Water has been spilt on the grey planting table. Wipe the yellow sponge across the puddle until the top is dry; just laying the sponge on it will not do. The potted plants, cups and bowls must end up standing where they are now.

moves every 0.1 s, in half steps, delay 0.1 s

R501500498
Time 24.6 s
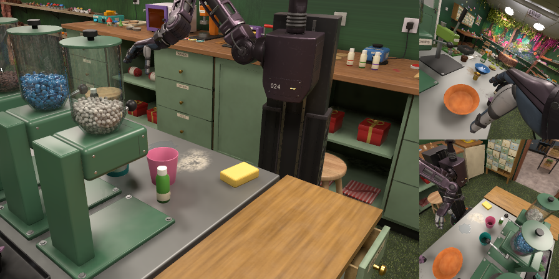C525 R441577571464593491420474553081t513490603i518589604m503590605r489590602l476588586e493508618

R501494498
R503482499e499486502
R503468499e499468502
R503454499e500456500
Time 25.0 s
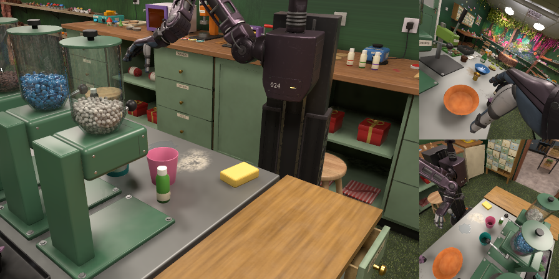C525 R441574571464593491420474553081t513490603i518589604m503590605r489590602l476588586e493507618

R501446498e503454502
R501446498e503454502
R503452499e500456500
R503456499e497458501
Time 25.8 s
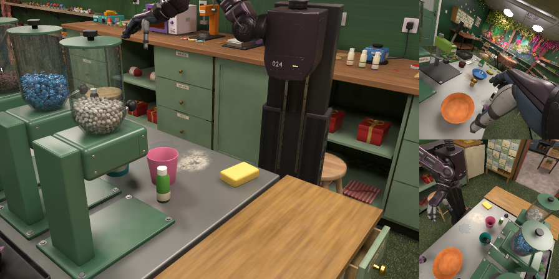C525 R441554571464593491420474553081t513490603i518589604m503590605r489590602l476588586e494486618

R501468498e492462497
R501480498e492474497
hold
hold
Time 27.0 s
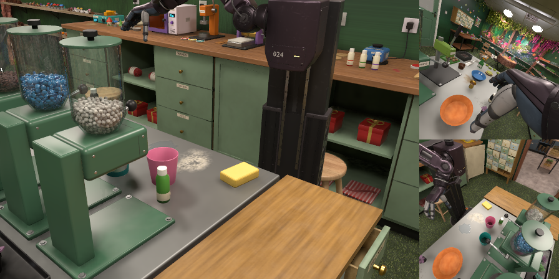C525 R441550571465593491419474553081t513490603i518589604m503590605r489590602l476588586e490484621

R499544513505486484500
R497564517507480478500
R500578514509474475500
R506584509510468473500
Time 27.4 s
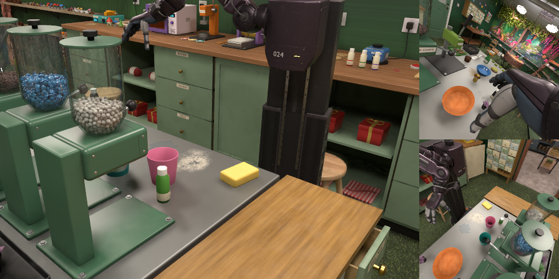C525 R440562574479597492410484541081t513490603i518589604m503590605r489590602l476588586e486490626

R515584498510464473500
R522580488508464476500
R528580478507460478500
R534576472506458480500
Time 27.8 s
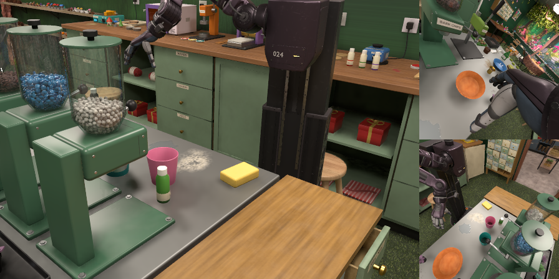C525 R445580573499600495401499515081t513490603i518589604m503590605r489590602l476588586e480498627

R541574464506456480500
R547570456506454483500
R552566448504450486500
R556560445501448487500
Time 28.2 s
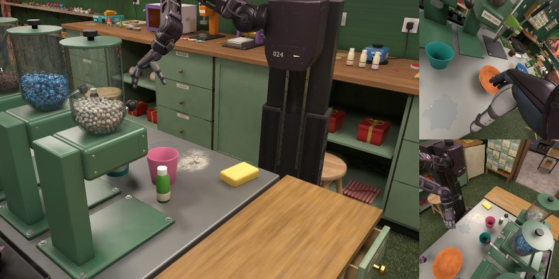C525 R454595565512599501402512481081t513490603i518589604m503590605r489590602l476588586e472509624

R562554442500446488500
R564548439500446493500
R565542442499448494500
R556534448498456496500
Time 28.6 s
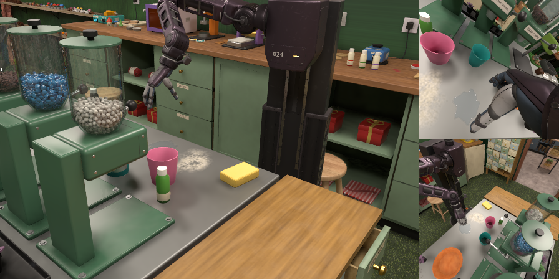C525 R467605553517598507418518446081t513490603i518589604m503590605r489590602l476588586e466527622

R549526455498462499500e503664518
R555524454497460501500e516674508
R568524444494450501500
R576524439495446504500
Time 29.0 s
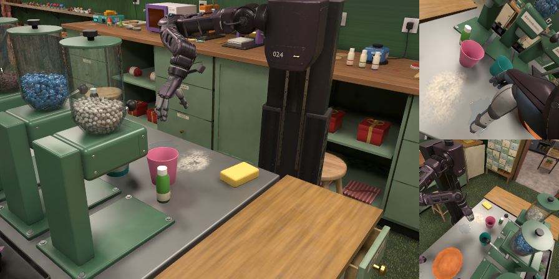C525 R477610545515598510434517427081t513490603i518589604m503590605r489590602l476588586e467553624

R576522439494446506500
R576518444494446506500
R575516448493446507500e509548451
R576514451490446508500e500526451
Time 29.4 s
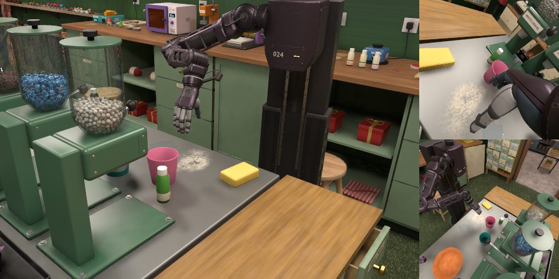C525 R494614532506599510471511405081t513490603i518589604m503590605r489590602l476588586e471576611

R576512454489446510500e497514448
R574510457490448512500e497510448
R573508459490448512500e500510448
R573508463487450513500e503510450
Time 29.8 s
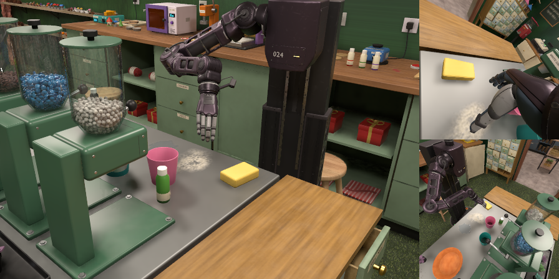C525 R508617522494600503509503400081t513490603i518589604m503590605r489590602l476588586e471579600

R572508467487450513500e503508450
R573508470488450516500e508512450
R569508473487450518500e508508450
R566508478485452517500e509506456
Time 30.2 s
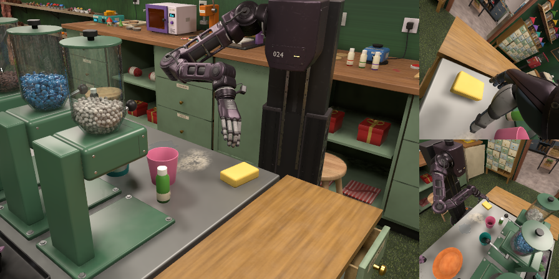C525 R523619516484598490543498410081t513490603i518589604m503590605r489590602l476588586e473582589

R558508482487458513500e506502461
R546508487491468511500e504498467
R532506490492476509500e501494472
R520502494494486506500e500494486
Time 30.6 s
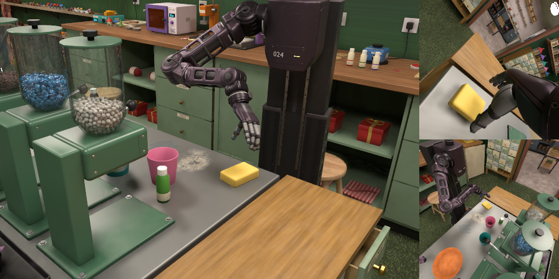C525 R531620512480595478563496423081t513490603i518589604m503590605r489590602l476588586e474582582

hold
hold
hold
R502502501
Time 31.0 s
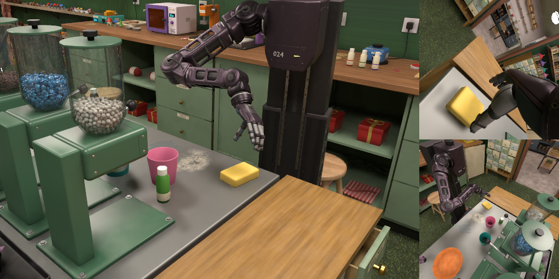C525 R533620512479595476566496425081t513490603i518589604m503590605r489590602l476588586e474581580

R499510497
R497522493e497496498
R492536490e495494497
R490548486
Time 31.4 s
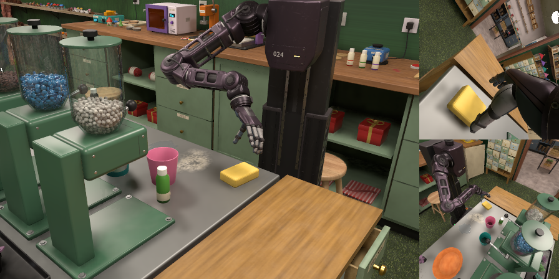C525 R532623511479595476566496425081t513490603i518589604m503590605r489590602l476588586e474581580

R488556485
R488560485
R490552486
R492540490
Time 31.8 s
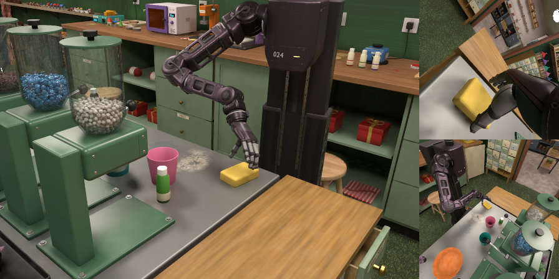C525 R529636508479595476566496425081t513490603i518589604m503590605r489590602l476588586e475584581

R495530492
R496524495
R498514496
hold
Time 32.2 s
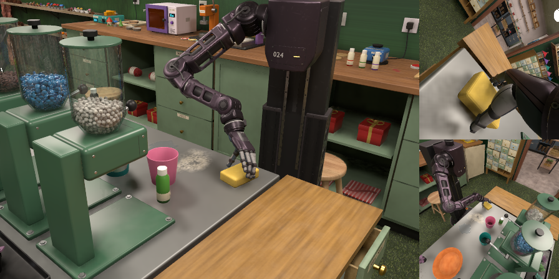C525 R528641507479595476566496425081t513490603i518589604m503590605r489590602l476588586e476585581

hold
hold
hold
hold
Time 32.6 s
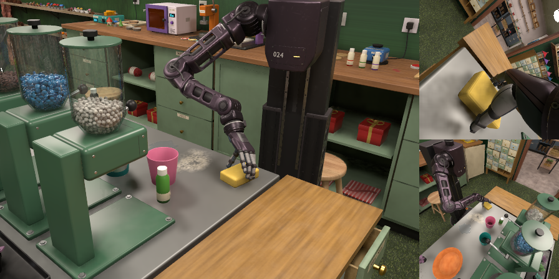C525 R528641507479595476566496425081t513490603i518589604m503590605r489590602l476588586e476585581

R503498499
hold
hold
hold
